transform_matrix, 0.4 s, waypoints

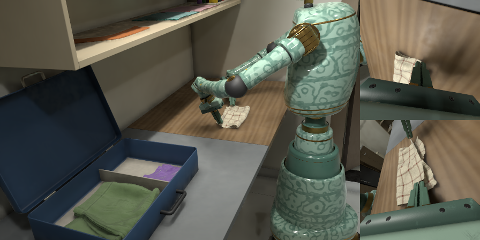R 444 -87 33, -20 82 -53, 92 -2 -38, 2. L 440 170 38, -37 -14 -92, 93 -1 -37, 2. Base. Camera -53 1706 748, 39 -83 -39, -92 -38 -9
right matrix: 0.326 0.924 -0.198 0.444 0.569 -0.025 0.822 -0.087 0.755 -0.381 -0.534 0.033; gripper: 0.002
left matrix: -0.042 0.928 -0.371 0.440 0.990 -0.010 -0.137 0.170 -0.131 -0.373 -0.919 0.038; gripper: 0.002
base: 0.000 0.000 0.000

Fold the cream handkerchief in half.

right matrix: 0.325 0.925 -0.197 0.444 0.563 -0.022 0.826 -0.087 0.760 -0.379 -0.528 0.033; gripper: 0.016
left matrix: -0.034 0.927 -0.372 0.440 0.991 -0.018 -0.134 0.170 -0.131 -0.374 -0.918 0.039; gripper: 0.016
